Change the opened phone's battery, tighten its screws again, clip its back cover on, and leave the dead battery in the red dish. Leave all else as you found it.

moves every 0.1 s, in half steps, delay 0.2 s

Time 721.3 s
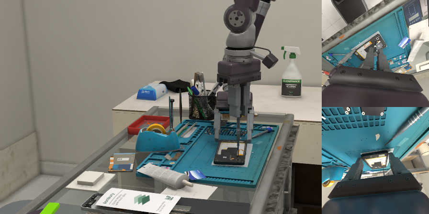C515 R544614587488580441598500480074e582506622 L544588559500600500428500431014e569466550

L504498502502384500500
L504498500502384500500
L502498500502386500500
L502498500500384500500
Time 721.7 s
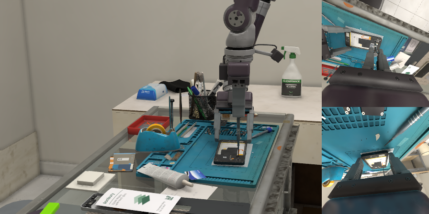C515 R544614587488580441598500480074e582506622 L544588559500600500503500400014e569466550

L502500500500384500500
L502500500502386500500
L502498500502386500500
L504496500500386500500
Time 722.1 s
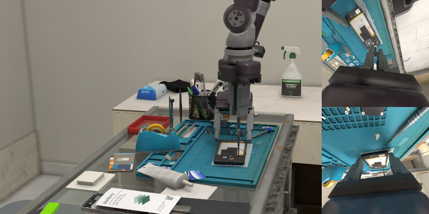C515 R544614587488580441598500480074e582506622 L544588559500600500576500435014e568467550

L504498500500384500500
L502498502500384500500
L502498502500384500500
L502498500500384502500
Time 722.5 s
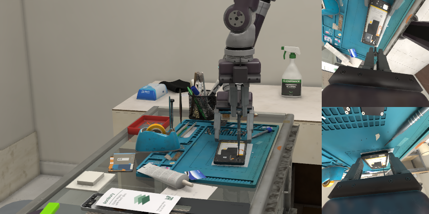C515 R544614587488580441598500480074e582506622 L544588559500600500599500513014e569466550

L504500500500394502500
L504500500500432500500
hold
L502498500500496500500
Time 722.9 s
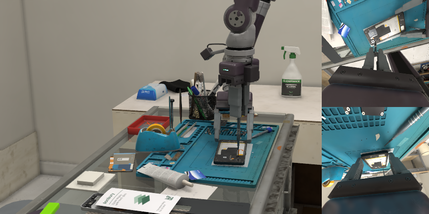C515 R544614587488580441598500480074e582506622 L544589559500600500562500579014e569467550

hold
L502498500
L502498500500498500500
hold
hold
